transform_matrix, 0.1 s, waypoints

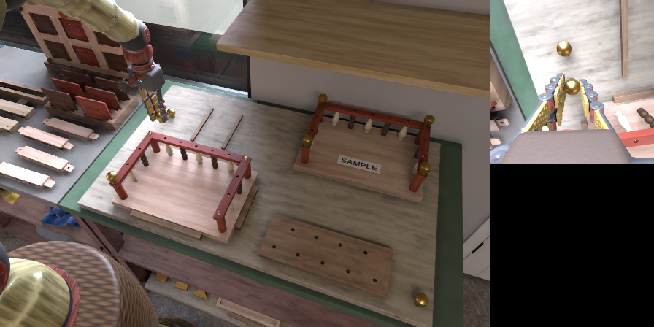R 679 -43 889, 1 0 -100, -41 -91 0, 24. Camera -93 -439 1623, 62 11 -77, 11 -99 -5
matrix: 0.914 -0.406 0.006 0.679 -0.406 -0.914 -0.004 -0.043 0.007 0.001 -1.000 0.889; gripper: 0.024

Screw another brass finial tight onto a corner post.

matrix: 0.945 -0.327 0.002 0.669 -0.327 -0.945 -0.001 -0.043 0.002 0.000 -1.000 0.901; gripper: 0.014
